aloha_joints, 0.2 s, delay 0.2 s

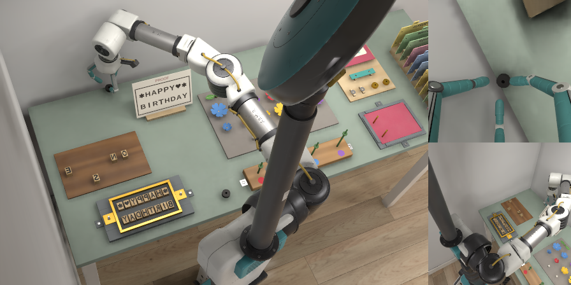R joints 100 11 -107 38 -85 75 98, 799 -85 49, 21 -8 -97, -32 94 -14, 39, tips 0 -26 199, 22 13 199, -23 13 199. Torso joints 288. Base. Camera -190 447 1572, 34 -39 -86, -61 -79 11
[1.737, 0.191, -1.861, 0.666, -1.478, 1.306, 1.711, 0.22, 0.000, -0.026, 0.199, 0.022, 0.013, 0.199, -0.023, 0.013, 0.199, 0.288, 0.000, 0.000, 0.000]

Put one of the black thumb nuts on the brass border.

[1.714, 0.194, -1.867, 0.677, -1.487, 1.280, 1.724, 0.23, 0.000, -0.026, 0.200, 0.022, 0.013, 0.199, -0.023, 0.013, 0.199, 0.288, 0.000, 0.000, 0.000]
